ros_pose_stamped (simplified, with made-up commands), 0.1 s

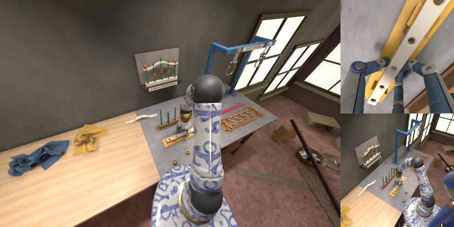R 456 -78 22, -3 0 -100, 98 18 -3, 20, tips 0 -25 146, 10 10 143, -10 10 143. Base. Camera 18 131 728, 67 -17 -72, -24 -97 0
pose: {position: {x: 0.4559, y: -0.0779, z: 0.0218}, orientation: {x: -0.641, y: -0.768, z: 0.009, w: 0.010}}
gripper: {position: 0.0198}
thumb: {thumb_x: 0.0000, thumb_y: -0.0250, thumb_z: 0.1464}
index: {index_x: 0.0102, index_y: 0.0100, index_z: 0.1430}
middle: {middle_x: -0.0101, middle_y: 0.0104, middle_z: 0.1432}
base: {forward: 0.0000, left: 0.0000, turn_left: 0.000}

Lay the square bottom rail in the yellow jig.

pose: {position: {x: 0.4560, y: -0.0778, z: 0.0209}, orientation: {x: -0.641, y: -0.768, z: 0.008, w: 0.010}}
gripper: {position: 0.0238}
thumb: {thumb_x: 0.0000, thumb_y: -0.0279, thumb_z: 0.1465}
index: {index_x: 0.0125, index_y: 0.0108, index_z: 0.1431}
middle: {middle_x: -0.0126, middle_y: 0.0112, middle_z: 0.1432}
